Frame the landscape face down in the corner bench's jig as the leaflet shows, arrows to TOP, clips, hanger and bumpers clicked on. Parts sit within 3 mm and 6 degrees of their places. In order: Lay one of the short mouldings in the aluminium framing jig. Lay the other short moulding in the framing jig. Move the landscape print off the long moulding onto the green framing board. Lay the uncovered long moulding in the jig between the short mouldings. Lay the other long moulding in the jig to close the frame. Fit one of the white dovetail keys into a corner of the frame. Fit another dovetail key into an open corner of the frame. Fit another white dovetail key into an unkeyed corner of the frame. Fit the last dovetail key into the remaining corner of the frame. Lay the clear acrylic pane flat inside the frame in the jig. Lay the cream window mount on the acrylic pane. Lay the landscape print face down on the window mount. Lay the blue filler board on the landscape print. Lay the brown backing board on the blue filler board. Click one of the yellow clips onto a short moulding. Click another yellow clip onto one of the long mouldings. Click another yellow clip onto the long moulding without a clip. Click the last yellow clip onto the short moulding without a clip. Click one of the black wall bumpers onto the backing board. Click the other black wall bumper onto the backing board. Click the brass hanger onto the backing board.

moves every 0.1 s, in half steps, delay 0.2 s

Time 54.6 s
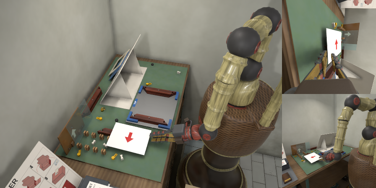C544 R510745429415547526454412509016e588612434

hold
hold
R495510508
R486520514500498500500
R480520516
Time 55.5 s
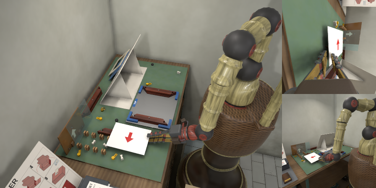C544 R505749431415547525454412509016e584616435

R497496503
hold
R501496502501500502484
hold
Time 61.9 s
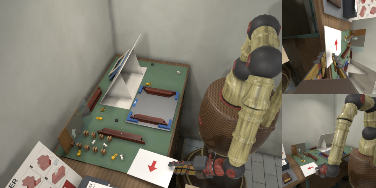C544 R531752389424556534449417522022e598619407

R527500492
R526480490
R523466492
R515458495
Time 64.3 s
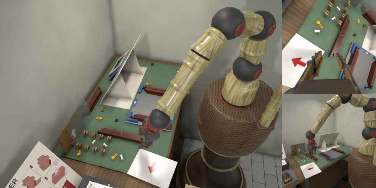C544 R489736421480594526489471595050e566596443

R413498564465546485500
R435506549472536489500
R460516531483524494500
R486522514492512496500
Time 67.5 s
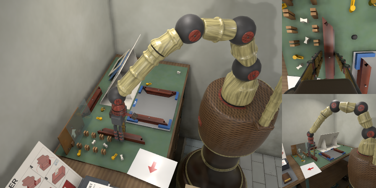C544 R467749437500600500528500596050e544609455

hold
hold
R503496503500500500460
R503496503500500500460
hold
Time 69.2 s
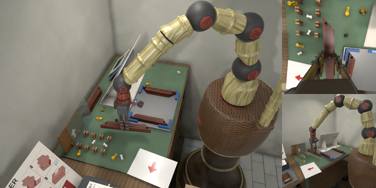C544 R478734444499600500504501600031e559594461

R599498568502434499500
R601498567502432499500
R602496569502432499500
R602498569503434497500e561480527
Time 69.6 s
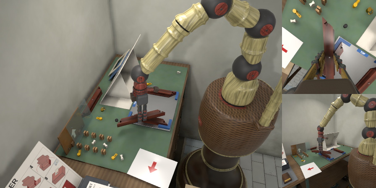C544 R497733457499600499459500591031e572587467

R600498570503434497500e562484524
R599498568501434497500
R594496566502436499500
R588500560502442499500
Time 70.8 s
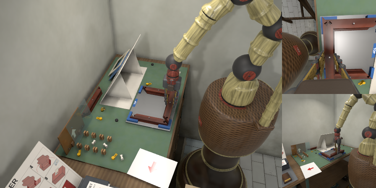C544 R534739482501600500404501528031e592582476

hold
hold
hold
hold
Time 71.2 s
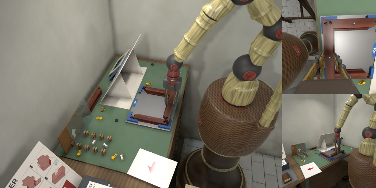C544 R535739482500600500404500528031e592582476

R503504501
R503512501
R499514503
R497506503498500501500
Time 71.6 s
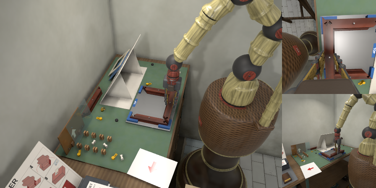C544 R535740482500600500404500528031e591583476

R495502504
R497500503
R499502503
R501504502
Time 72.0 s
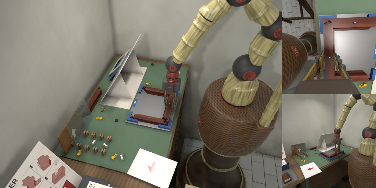C544 R534742483500600499404500528031e589584476

R500506500
R500508500
R503508501
R504510501
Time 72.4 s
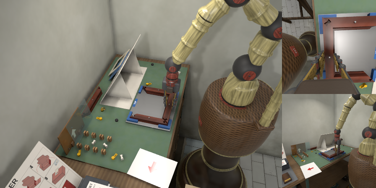C544 R533743483500600499404500528031e587585476

R504508501
R504506501
R504502501
hold
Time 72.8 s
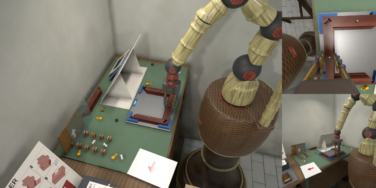C544 R534746483500600499404500528031e586586477

hold
hold
R503496501
hold
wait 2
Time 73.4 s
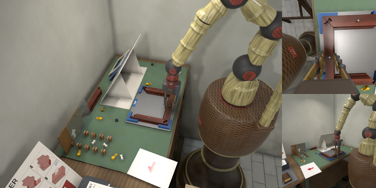C544 R534746483500600499404500528031e586586477

R501498502500500500513
hold
hold
hold
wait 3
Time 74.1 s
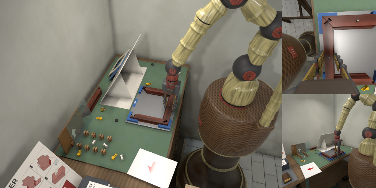C544 R534746483500600499404500528043e586586477

hold
R502476499
R497456499500500500506
R473444495
R445448490
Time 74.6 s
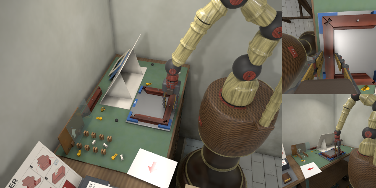C544 R534744483500600499404500528044e589584476

R412452485
R396454483
R389454481
R391452480
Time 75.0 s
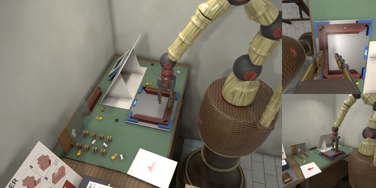C544 R521734480500600499404500528049e584583475

R392452480
R392454480
R391456482
R388456485
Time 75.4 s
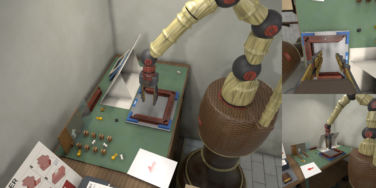C544 R498725476501600499404501528050e574584474

R386462491501500502500
R385470499
R385484510
R385494523
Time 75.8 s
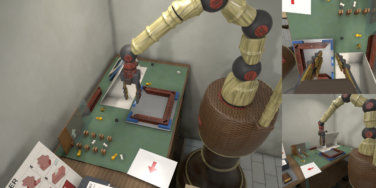C544 R475717473501600500404501528050e560590473

R388506532
R390514542
R394522547
R398530554
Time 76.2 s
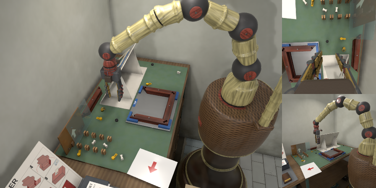C544 R452717478501600500404501528050e543601475

R407540560
R415548565
R425554568
R435556566
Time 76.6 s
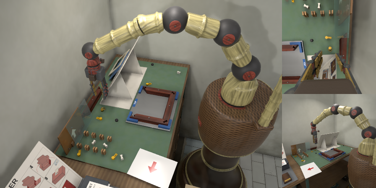C544 R431724489501600499404502528050e527619481

R455554551
R474548533
R488536515
R498526505
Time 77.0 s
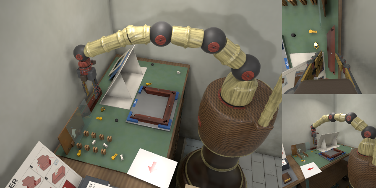C544 R419736500501600499404502528050e519635486

R504514499
hold
hold
hold
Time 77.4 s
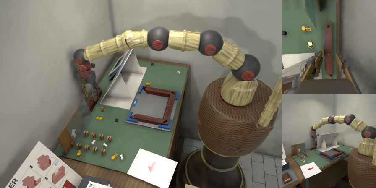C544 R418741501500600500404500528050e518638487

hold
hold
R503496497
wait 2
R504496499
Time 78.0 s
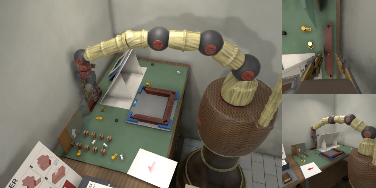C544 R418741501500600500404500528050e518638487

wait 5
R504508501
R504520501
R506528500
R504526499
R504522499
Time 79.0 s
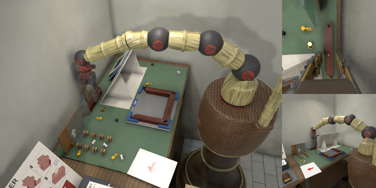C544 R418744501500600500404500528050e517640487

R504518499
hold
hold
hold
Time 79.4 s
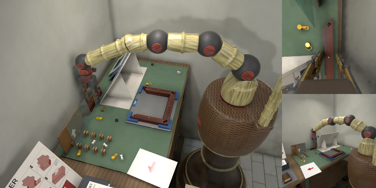C544 R418749501500600500404500528050e517642487

R504498501502500499460
R502498499502500499460
R502498499500500500460
hold
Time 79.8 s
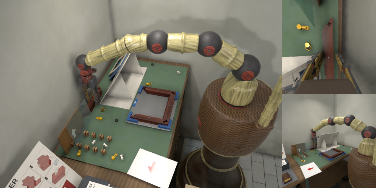C544 R418749501501600500404500528050e516643487

hold
R504494499
R504494499501500502460
R504496499501500502464
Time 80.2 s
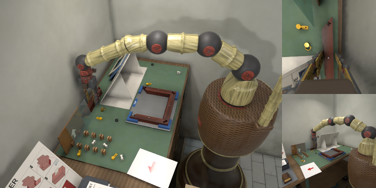C544 R418750501500600500404500528040e516643487

hold
hold
hold
hold
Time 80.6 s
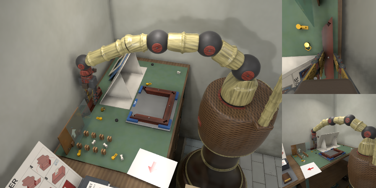C544 R418749501500600500404500528031e517642487

hold
hold
R504472501
R508444505
R512408515
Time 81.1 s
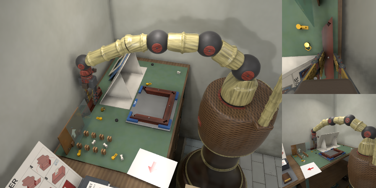C544 R418749501500600500404500528031e517641487

R519388523
R524376525
R528374524
R538376516
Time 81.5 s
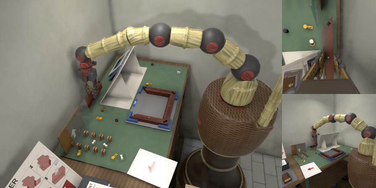C544 R420732505499600500404499528031e522628488

R546378509
R559380498
R567384491
R572388487
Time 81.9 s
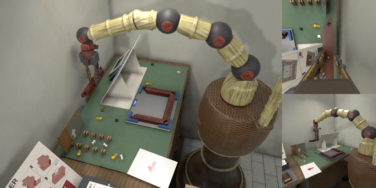C544 R428708508499600500404499528031e532611488

R574390486
R579398484
R589408480
R602428477
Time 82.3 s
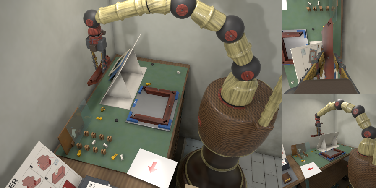C544 R442687506499600500404499528031e547593486

R614446475
R622472473
R624494472
R619522471
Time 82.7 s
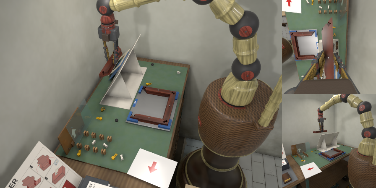C544 R462674501499600500404498528031e568579482

R608546475
R582580481
R555602488
R526620495
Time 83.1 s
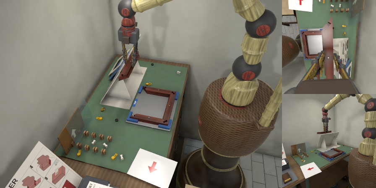C544 R485680496499600500404499528031e583574479

R508622499
R501624502
R501622502
R503618501
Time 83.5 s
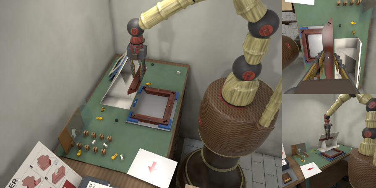C544 R489704495500600500404500528031e576580480

R503612501
R503594501
R501572502
R501548502
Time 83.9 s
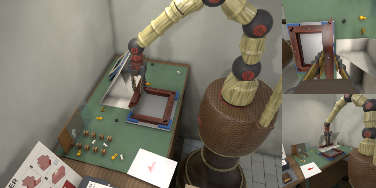C544 R489728495500600500404500528031e565589482

R502532499
R502514499
hold
hold
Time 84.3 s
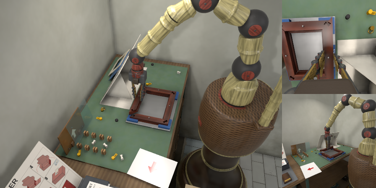C544 R489739495500600500404500528031e560593483

hold
hold
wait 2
R501498502
hold
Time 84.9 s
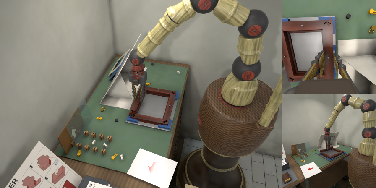C544 R489739495500600500404500528031e561593483

hold
hold
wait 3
R502504499
R502510499499500498500
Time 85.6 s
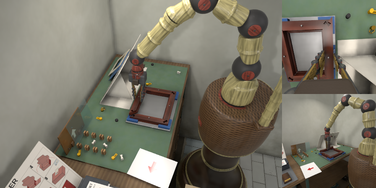C544 R489739496500600500404500528031e560593483

R506512500
R506506500
R510502498
R510498498
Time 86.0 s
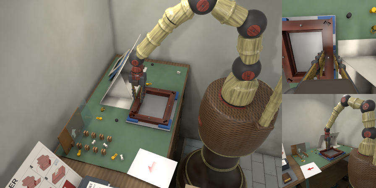C544 R489741495501600500404501528031e559594483

R508500497
R506504498
R504508499
R502510499
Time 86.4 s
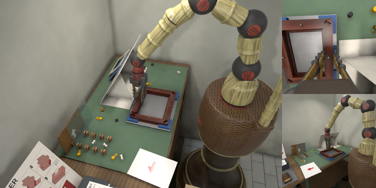C544 R490742495500600500404500528031e559594483

R502510499
R500510500
R500508500
R498506501
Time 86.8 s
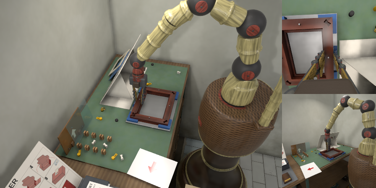C544 R490744495501600500404501528031e557596483

hold
hold
R503496501
hold
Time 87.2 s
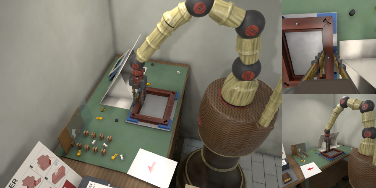C544 R489746495501600500404501528031e557597483

hold
R502496499500500500513
hold
hold
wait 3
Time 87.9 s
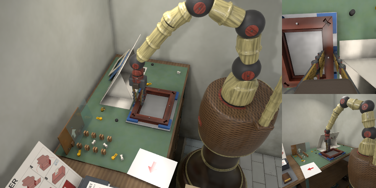C544 R489746495501600500404501528035e557597483

hold
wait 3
R502474499
R501454491501498502480
R492452460501492502500
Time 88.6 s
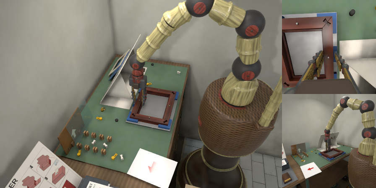C544 R490746495501600500404501528044e557596483

R487472424500486500500
R476490394500482500500
R471498379500478500500
R473500374498476501500
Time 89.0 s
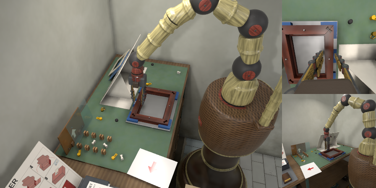C544 R487739486500600501402500522041e559593477

R475498373498476501500
R476496375498476501500
R476498375498476501500
R474498375498476501500
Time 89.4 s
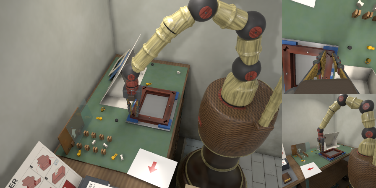C544 R481739460500600501400500506024e555595465

R474500375497476499500
R472500376498476501500
R472500376496476501500
R473498378496476501500
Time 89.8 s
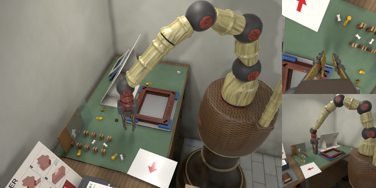C544 R476739435501600501401501490024e551600452

R475498386498478501500
R481506407498482501500
R487516435498488501500
R493524470
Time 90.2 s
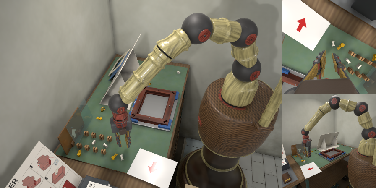C544 R470740411500600501403500474024e547606441

R499524492
R501514504
R501502504
R501496504498498501500
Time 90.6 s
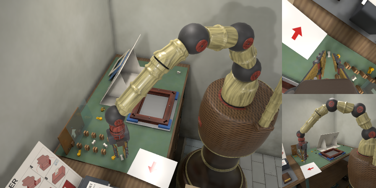C544 R469745404500600501404501470024e544610438

hold
hold
hold
hold
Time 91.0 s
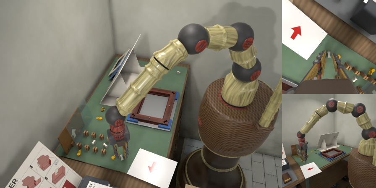C544 R469746405500600500405500470024e544610438

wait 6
R502506506500502500500
R502518506
R502522506
R501518504
hold
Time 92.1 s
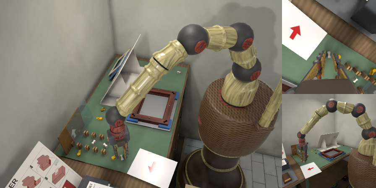C544 R468748405500600500404500470024e543612438

R503500503
Re505520502
R503496501500500500476
hold
